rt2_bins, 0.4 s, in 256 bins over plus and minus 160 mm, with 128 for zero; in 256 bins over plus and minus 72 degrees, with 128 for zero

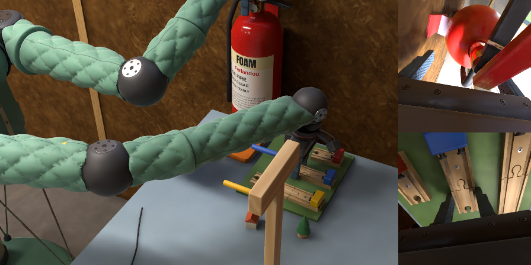R 952 176 23, -7 1 -100, -19 -98 1, 39. L 732 497 309, 0 0 -100, 0 -100 0, 110. Camera 1148 -987 1109, -29 72 -63, 94 34 -4

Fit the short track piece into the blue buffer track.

0 128 127 128 128 128 128 114 128 128 128 128 128 128 0
